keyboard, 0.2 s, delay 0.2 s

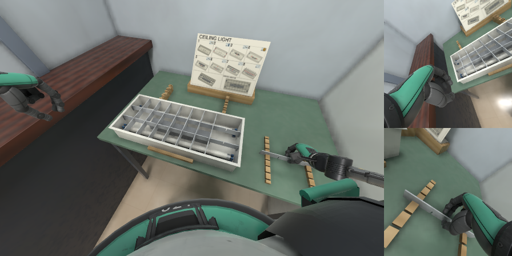R 465 563 256, 3 100 7, 31 -7 95, 15, tips 15 32 124, 24 62 125, 6 62 125, -10 40 66, -21 38 59. L -384 253 249, 0 100 0, -15 0 -99, 18, tips 15 -30 124, 24 -63 125, 6 -64 125, -10 -40 66, -21 -40 59. Base. Head -12 51. Camera 594, 0 79 61, 100 -1 0

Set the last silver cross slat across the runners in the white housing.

R> x2 thumb 0 1 0 index -1 -3 0 middle 0 -2 0 L> x1
